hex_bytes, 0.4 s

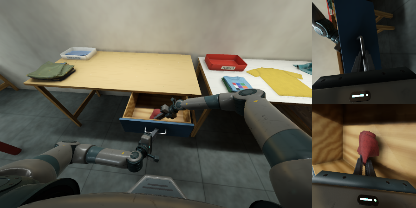R -1 716 476, -67 74 7, 74 67 -7, 9. L 2 657 334, 39 44 81, -4 89 -46, 12. Base. Head 5 48. Camera 1354, 0 75 67, 100 0 0

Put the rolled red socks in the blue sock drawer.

7FD7FA7F58007FC7F9CF9800800800800800800FFF800800800800800
